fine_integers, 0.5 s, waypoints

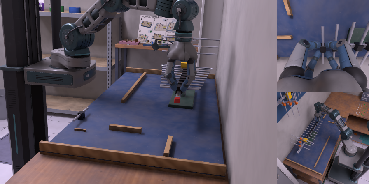R 635 -312 147, 0 0 -100, 72 69 -1, 24, tips 0 -21 157, 22 0 157, 0 22 157, -21 0 157. Base. Camera 696 -1388 445, -18 94 -29, 98 20 3
63463,-31162,14698,-12313,-28879,73,2413,0,-2132,15734,2208,0,15717,0,2181,15686,-2093,0,15707,0,0,0

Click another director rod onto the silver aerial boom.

63453,-31199,13330,-12331,-28858,53,931,0,-1361,15406,1020,0,15190,100,997,15113,-983,0,15195,-6,0,4
